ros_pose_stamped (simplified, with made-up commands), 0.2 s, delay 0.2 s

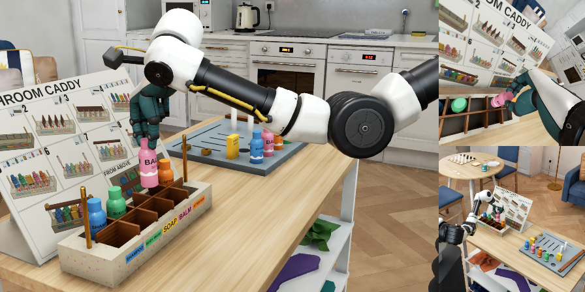R 667 -208 169, 0 0 -100, 64 -77 0, 13, tips 15 31 124, 23 61 126, 6 57 125, -10 43 56, -22 42 51. Base. Camera 436 579 429, 11 -94 -32, -99 -12 -1
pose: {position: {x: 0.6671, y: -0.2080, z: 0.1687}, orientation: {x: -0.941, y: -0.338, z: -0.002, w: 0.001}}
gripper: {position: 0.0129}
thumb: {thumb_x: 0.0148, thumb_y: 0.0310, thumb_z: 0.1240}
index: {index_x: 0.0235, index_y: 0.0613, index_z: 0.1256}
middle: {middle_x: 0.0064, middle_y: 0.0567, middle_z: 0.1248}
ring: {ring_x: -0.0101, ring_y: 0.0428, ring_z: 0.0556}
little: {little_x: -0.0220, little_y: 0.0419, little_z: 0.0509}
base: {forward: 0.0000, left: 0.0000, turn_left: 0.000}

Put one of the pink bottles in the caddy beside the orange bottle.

pose: {position: {x: 0.6645, y: -0.2099, z: 0.1446}, orientation: {x: -0.944, y: -0.329, z: -0.011, w: -0.003}}
gripper: {position: 0.0000}
thumb: {thumb_x: 0.0166, thumb_y: 0.0425, thumb_z: 0.1209}
index: {index_x: 0.0219, index_y: 0.0523, index_z: 0.1227}
middle: {middle_x: 0.0060, middle_y: 0.0528, middle_z: 0.1227}
ring: {ring_x: -0.0106, ring_y: 0.0424, ring_z: 0.0560}
little: {little_x: -0.0213, little_y: 0.0411, little_z: 0.0514}
base: {forward: 0.0000, left: -0.0001, turn_left: 0.000}
